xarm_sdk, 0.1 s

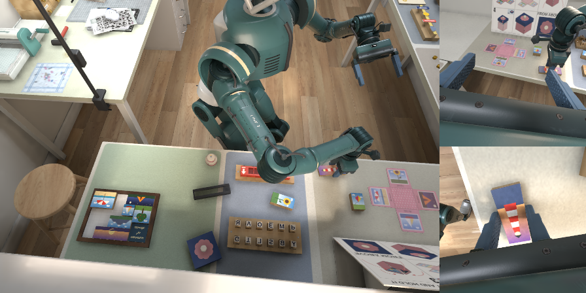R 480 -123 19, 0 -1 -100, 62 -79 1, 38. L 446 131 254, 68 -65 -34, -73 -64 -22, 110. Base. Camera 389 -701 907, -31 40 -86, 81 58 -2
right.set_servo_cartesian([480.0, -123.5, 19.1, 179.6, 0.0, 38.2])
right.set_gripper_position(296)
left.set_servo_cartesian([446.2, 131.4, 254.3, -146.8, -65.8, -79.5])
left.set_gripper_position(850)
base.move(0.0, 0.0, 0.0)

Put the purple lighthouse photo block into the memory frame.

right.set_servo_cartesian([480.1, -124.9, 29.1, 179.6, 0.0, 37.7])
right.set_gripper_position(235)
base.move(-0.1, 0.0, 0.0)
